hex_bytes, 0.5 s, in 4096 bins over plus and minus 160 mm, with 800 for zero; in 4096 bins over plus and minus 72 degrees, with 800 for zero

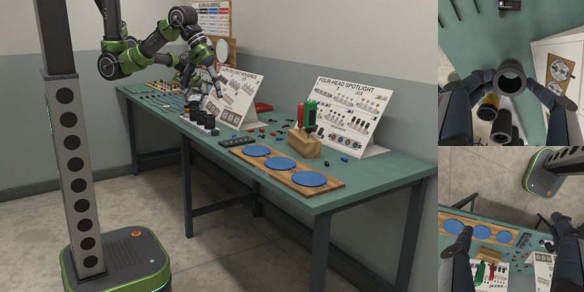R -63 251 1258, -3 99 14, -82 -10 57, 126, tips 0 -75 146, 12 74 147, -12 74 147. L -147 495 2109, -2 100 0, 99 2 12, 48, tips 0 32 144, 12 -33 146, -12 -33 146. Base. Camera 1380, -1 34 94, 100 2 0

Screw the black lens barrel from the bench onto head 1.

80080080080080080000080080080080080080080080080048A61C54281D7F06B4BC9800800800800800800800800800800800800
